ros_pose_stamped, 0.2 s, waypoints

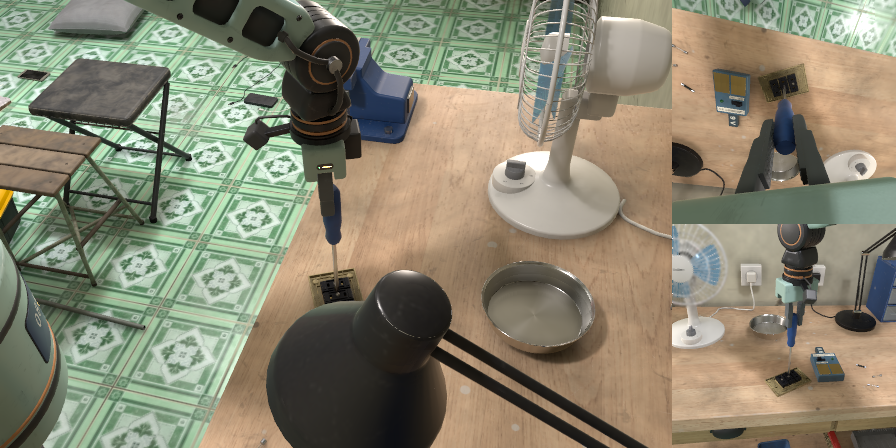R 548 -201 187, 0 0 -100, 40 92 0, 19. Camera 269 -782 775, 32 65 -69, 87 -49 -5
pose: {position: {x: 0.5481, y: -0.2014, z: 0.1867}, orientation: {x: -0.204, y: -0.979, z: -0.001, w: 0.000}}
gripper: {position: 0.0188}

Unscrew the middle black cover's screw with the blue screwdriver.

pose: {position: {x: 0.5505, y: -0.1995, z: 0.1872}, orientation: {x: -0.522, y: -0.853, z: -0.001, w: 0.000}}
gripper: {position: 0.0000}
